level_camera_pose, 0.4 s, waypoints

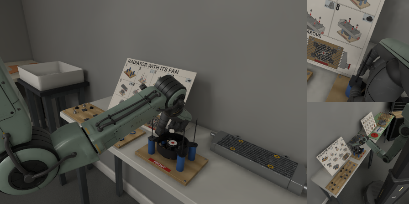R 62 385 625, -26 94 21, 70 3 71, 14, tips 22 32 129, 24 77 131, 8 53 80, -13 50 72. Base. Camera 445, 1 39 92, 100 -4 0
R516596406474594521570503571014t500500500i500500500m500500500r500500500 B500500500

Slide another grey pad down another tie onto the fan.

R516592406474594521570503571014t500501500i499502500m500500508r500499507
